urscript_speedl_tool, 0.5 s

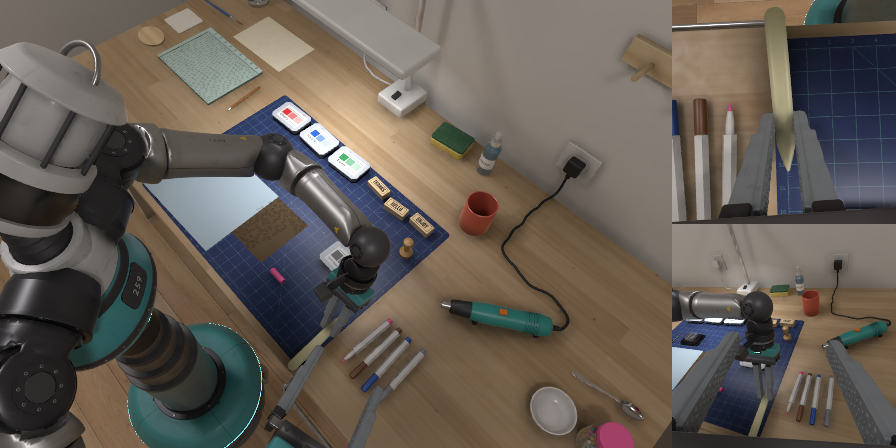R 11 624 152, 41 34 85, 83 26 -50, 80. L -10 929 324, -30 91 -30, -71 0 71, 17. Camera 975, 0 86 52, 100 0 0

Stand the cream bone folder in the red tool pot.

speedl(in_tool([0.000, 0.000, 0.000, 0.00, 0.00, 0.00]), a=5) # right
rq_move(0) # right
speedl(in_tool([0.003, -0.003, -0.041, 0.00, -0.01, 0.02]), a=5) # left
rq_move(254) # left
